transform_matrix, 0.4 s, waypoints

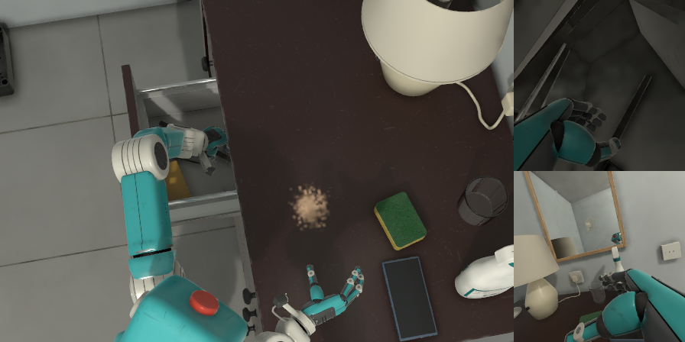R 354 106 1017, 33 90 -28, 94 -28 21, 63, tips 10 -8 81, 14 69 82, 3 70 83, -8 70 80, -19 69 68. L 223 471 640, 7 -16 -98, -84 -54 3, 24, tips 10 -14 82, 14 -48 83, 3 -48 83, -8 -48 80, -18 -49 72. Camera 158 -153 2364, 7 31 -95, 98 -18 2
right matrix: -0.111 0.938 0.328 0.354 0.331 -0.277 0.902 0.106 0.937 0.208 -0.280 1.017; gripper: 0.063; thumb: 0.010 -0.008 0.081; index: 0.014 0.069 0.082; middle: 0.003 0.070 0.083; ring: -0.008 0.070 0.080; little: -0.019 0.069 0.068
left matrix: 0.534 -0.843 0.068 0.223 -0.828 -0.538 -0.160 0.471 0.171 0.029 -0.985 0.640; gripper: 0.024; thumb: 0.010 -0.014 0.082; index: 0.014 -0.048 0.083; middle: 0.003 -0.048 0.083; ring: -0.008 -0.048 0.080; little: -0.018 -0.049 0.072

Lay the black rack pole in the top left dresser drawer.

right matrix: -0.111 0.938 0.328 0.354 0.330 -0.277 0.902 0.105 0.937 0.209 -0.279 1.017
left matrix: 0.434 -0.878 0.200 0.168 -0.880 -0.461 -0.113 0.473 0.192 -0.127 -0.973 0.752; thumb: 0.010 -0.013 0.082
